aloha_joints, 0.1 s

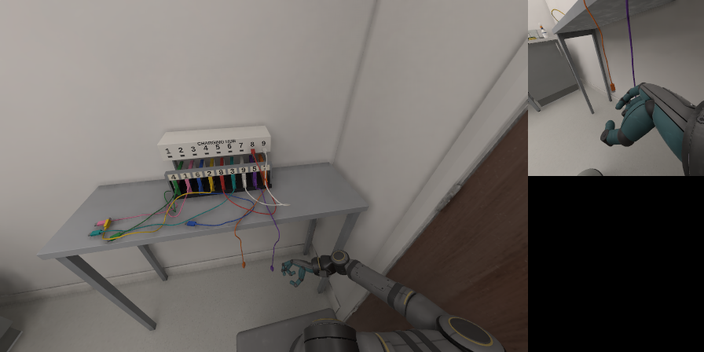R joints 105 88 60 122 -30 48 -35, 312 -9 643, -36 73 -58, 90 44 0, 15, tips 14 20 91, 14 58 92, 6 37 62. Torso joints 375. Base. Camera 25 140 1363, 79 -17 -59, -21 -98 0
[1.840, 1.531, 1.042, 2.128, -0.517, 0.831, -0.609, 0.19, 0.014, 0.020, 0.091, 0.014, 0.058, 0.092, 0.006, 0.037, 0.062, 0.375, 0.000, 0.000, 0.000]

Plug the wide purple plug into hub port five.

[1.838, 1.531, 1.040, 2.127, -0.517, 0.828, -0.611, 0.19, 0.014, 0.020, 0.091, 0.014, 0.058, 0.092, 0.006, 0.037, 0.062, 0.350, 0.000, 0.000, 0.000]
